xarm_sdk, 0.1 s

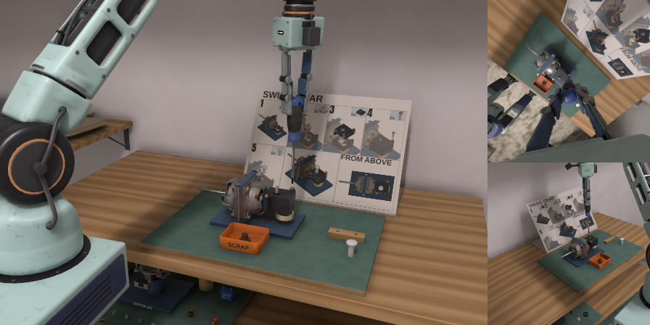R 566 -257 300, 0 1 -100, 80 -60 -1, 31. Base. Camera -453 -464 533, 90 29 -34, 30 -95 0
arm.set_servo_cartesian([566.4, -257.3, 300.2, -179.5, -0.3, 53.4])
arm.set_gripper_position(189)
base.move(0.0, 0.0, 0.0)

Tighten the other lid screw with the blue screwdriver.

arm.set_servo_cartesian([566.4, -257.3, 296.3, -179.1, -0.9, 82.4])
arm.set_gripper_position(0)
base.move(-0.1, 0.0, 0.0)
